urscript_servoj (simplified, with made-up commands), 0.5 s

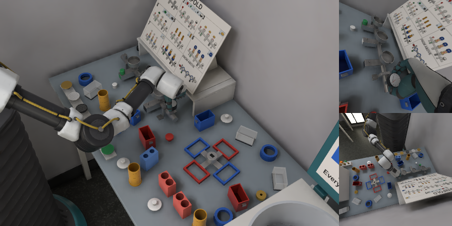R joints 10 52 77 65 -58 -25, 459 -546 96, -1 0 -100, 98 19 -1, 37, tips 14 20 124, 25 71 126, 6 73 125, -11 43 56, -22 42 51. Torso joints 424. Base. Camera -515 -887 1186, 63 23 -74, 34 -94 0
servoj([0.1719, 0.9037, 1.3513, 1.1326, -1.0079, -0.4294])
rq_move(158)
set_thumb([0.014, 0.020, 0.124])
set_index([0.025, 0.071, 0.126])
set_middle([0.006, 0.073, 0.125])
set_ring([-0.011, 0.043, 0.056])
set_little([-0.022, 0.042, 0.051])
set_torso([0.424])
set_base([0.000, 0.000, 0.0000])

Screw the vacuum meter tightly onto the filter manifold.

servoj([0.1017, 0.7359, 1.5141, 0.3480, -1.0959, 0.6611])
rq_move(197)
set_thumb([0.017, 0.039, 0.119])
set_index([0.023, 0.061, 0.124])
set_middle([0.006, 0.063, 0.122])
set_little([-0.021, 0.041, 0.051])
set_base([0.000, 0.000, -0.0003])
